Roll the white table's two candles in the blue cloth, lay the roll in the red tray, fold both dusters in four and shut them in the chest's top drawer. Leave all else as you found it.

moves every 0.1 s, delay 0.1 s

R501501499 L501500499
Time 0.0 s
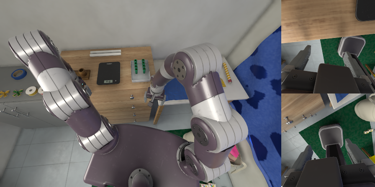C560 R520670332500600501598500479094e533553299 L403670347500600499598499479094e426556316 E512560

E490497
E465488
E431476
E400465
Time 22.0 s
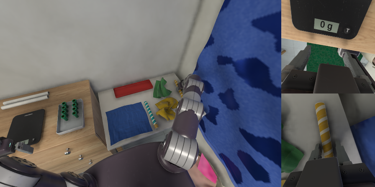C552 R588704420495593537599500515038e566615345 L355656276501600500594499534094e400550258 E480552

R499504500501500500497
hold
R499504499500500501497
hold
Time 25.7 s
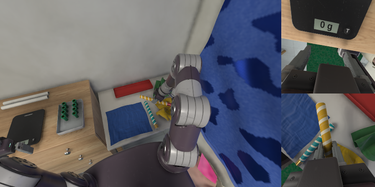C552 R521681372464593511529500596025e539568331 L355656276501600500594499534094e401550258 E480552

R454506469500483501500
R456507471499484501500
R459508473499485501500
R462509475500485501500
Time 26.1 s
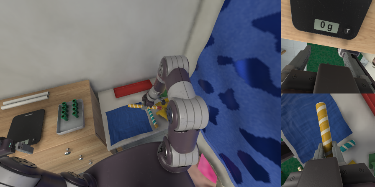C552 R499684358463593501502500600025e524569328 L355656276501600500594499534094e401550258 E480552

R466509477500486501500e475504498 Le500501500
R469510479500486500500
R472510481500487500500
R476511484500488501500
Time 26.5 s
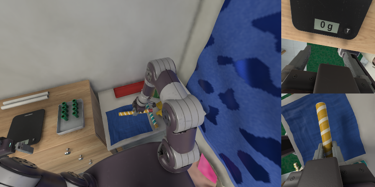C552 R484688349464593493482500598025e514572327 L355656276501600500594499534094e401550258 E480552

R480514486500490501500
R482523488500492501500
R486529491500495501500
R493521494
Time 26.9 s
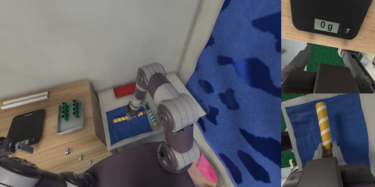C552 R476694344465593489469500595025e508577327 L355656276501600500594499534094e401550258 E480552

R499508498
hold
R501501500500500500500
hold
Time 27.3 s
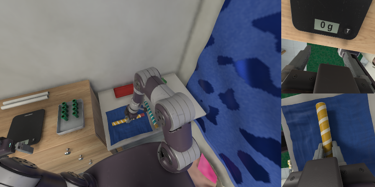C552 R474699343464593488467500595025e506582328 L355656276501600500594499534094e401550258 E480552

hold
R500503499
R499506499
R499508500
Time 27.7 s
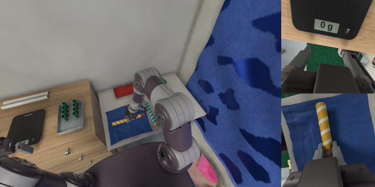C552 R474700343465593488467500594025e506583328 L355656276501600500594499534094e401550258 E480552

R499509500
R499509499
R499508499
R499504500
